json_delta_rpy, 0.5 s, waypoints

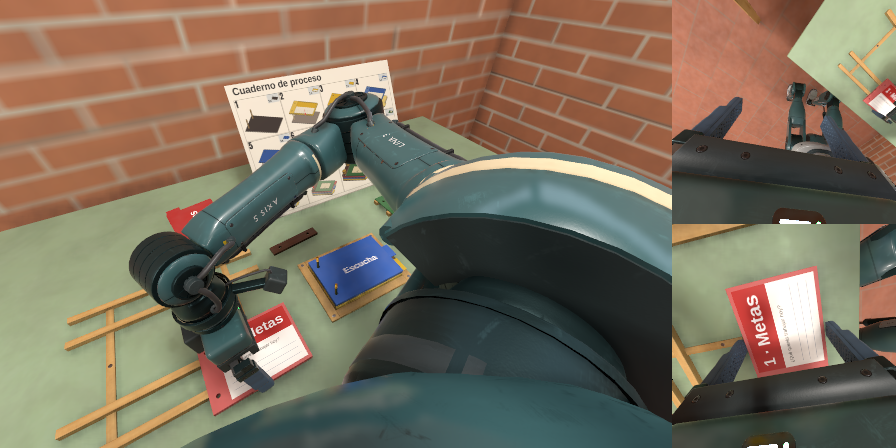R 299 -146 29, -10 -14 -99, -93 38 4, 110. L 304 284 322, 0 0 -100, 0 -100 0, 110. Base. Head -54 43. Camera 79 -67 467, 43 -59 -68, -81 -59 0

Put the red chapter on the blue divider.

{"right": {"position": {"x": -2.9, "y": -1.2, "z": -4.1}, "rotation": {"roll": 7.3, "pitch": -5.0, "yaw": -0.8}, "grip": 0.95}, "left": {"position": {"x": -0.1, "y": 0.1, "z": 0.0}}, "base": {"forward": -0.1, "left": -0.1, "turn_left": 0.0}}
